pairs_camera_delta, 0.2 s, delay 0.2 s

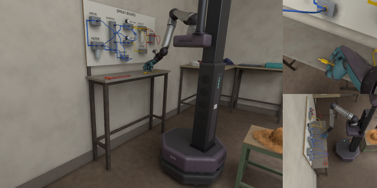R 50 -208 1573, -28 96 -5, -75 -18 63, 10, tips 17 29 106, 18 64 108, 7 44 74, -10 40 66, -22 39 60. Base. Camera 996, 2 -97 -25

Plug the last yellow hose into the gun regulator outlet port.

position x=-4 y=+23 z=+8 rotation rx=-0.2 ry=+0.0 rz=+0.1 grip=+1 thumb thumb_x=+0 thumb_y=-1 thumb_z=+0 index index_x=+0 index_y=+0 index_z=+0 middle middle_x=+0 middle_y=+0 middle_z=+0 ring ring_x=+0 ring_y=+0 ring_z=+0 little little_x=+0 little_y=+0 little_z=-1 | base forward=+0 left=+0 turn_left=+0.0
